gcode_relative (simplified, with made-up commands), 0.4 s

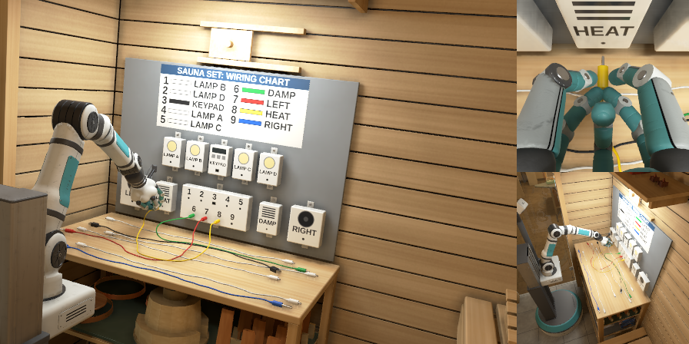R 742 109 97, 67 0 -74, -60 -59 -54, 18, tips 0 -24 147, 24 -8 147, 5 4 145, 13 -17 93, -5 -4 145. Base. Camera -893 -927 609, 92 35 -17, 37 -92 11

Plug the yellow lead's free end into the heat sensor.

G91 G1 X13.9 Y-0.3 Z0.0 A0.0 B0.0 C0.0 S17.9
